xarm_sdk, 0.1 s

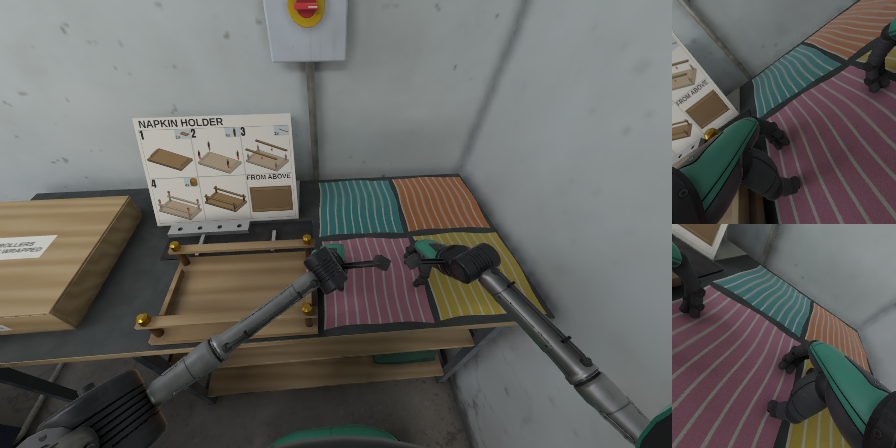R 468 -230 16, 3 13 -99, 100 0 3, 49, tips 15 15 125, 23 79 125, 6 79 125, -10 40 66, -21 39 60. L 470 -43 16, 3 -11 -99, -100 0 -3, 49, tips 15 -15 125, 24 -79 126, 7 -79 125, -10 -40 66, -22 -39 59. Base. Head -4 44. Camera 99 -5 593, 69 -5 -72, -7 -100 0
right.set_servo_cartesian([468.5, -230.1, 16.2, 178.1, -7.2, 90.0])
right.set_gripper_position(437)
right.move_thumb(15.0, 14.5, 124.9)
right.move_index(23.5, 78.6, 125.4)
right.move_middle(6.1, 79.2, 125.1)
right.move_ring(-10.1, 40.3, 66.4)
right.move_little(-21.1, 39.4, 59.9)
left.set_servo_cartesian([469.5, -42.8, 16.1, -178.3, -6.2, -90.2])
left.set_gripper_position(437)
left.move_thumb(14.9, -14.5, 124.8)
left.move_index(23.6, -78.6, 125.8)
left.move_middle(6.6, -79.1, 125.2)
left.move_ring(-9.8, -39.9, 66.0)
left.move_little(-21.7, -38.8, 59.1)
base.move(0.0, 0.0, 0.0)
head.move(-4.0, 44.0)

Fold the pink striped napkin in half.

right.set_servo_cartesian([468.2, -230.5, 13.4, 178.0, -7.2, 90.0])
right.set_gripper_position(260)
right.move_thumb(15.0, 19.4, 123.9)
right.move_index(23.5, 73.9, 125.4)
right.move_middle(6.0, 74.4, 125.1)
right.move_ring(-10.1, 40.4, 66.4)
right.move_little(-21.6, 39.3, 60.1)
left.set_servo_cartesian([469.7, -42.4, 13.2, -178.2, -6.1, -90.2])
left.set_gripper_position(351)
left.move_thumb(14.9, -19.4, 124.8)
left.move_index(23.6, -72.6, 125.8)
left.move_middle(6.6, -74.5, 125.2)
left.move_ring(-9.9, -40.2, 65.4)
left.move_little(-21.1, -38.8, 58.3)
base.move(0.0, -0.2, 0.0)
